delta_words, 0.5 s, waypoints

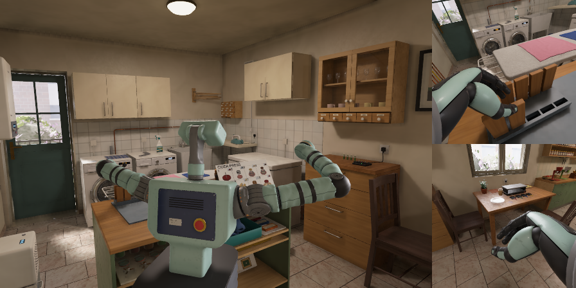R 549 304 1300, 22 73 65, 95 0 -32, 16, tips 13 25 104, 18 54 106, 3 54 105. L -611 458 1671, 47 82 32, 57 0 -82, 22, tips 13 -22 105, 18 -57 106, 3 -57 105. Base. Camera 1474, 0 12 99, 100 1 0

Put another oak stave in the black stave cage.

R near 1 tipaway 0 open 1i500500500 L down 37 away 1 tipnear 1 close 1t500499500m500500500 B500500500
